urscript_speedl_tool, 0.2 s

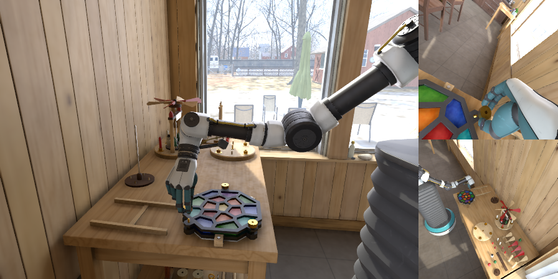R -64 401 665, 0 100 0, -24 0 -97, 21, tips 15 26 124, 24 62 126, 6 62 125, -10 42 56, -22 42 51. Base. Camera 489, 0 29 96, 100 0 0

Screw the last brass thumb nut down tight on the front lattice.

speedl(in_tool([0.002, 0.000, 0.057, 0.00, 0.00, 0.00]), a=5)
rq_move(238)
set_thumb([0.000, 0.000, 0.000])
set_index([0.000, 0.000, 0.000])
set_middle([0.000, 0.000, 0.000])
set_ring([0.000, 0.000, 0.000])
set_little([0.000, 0.000, 0.000])
set_base([0.000, 0.000, 0.00])
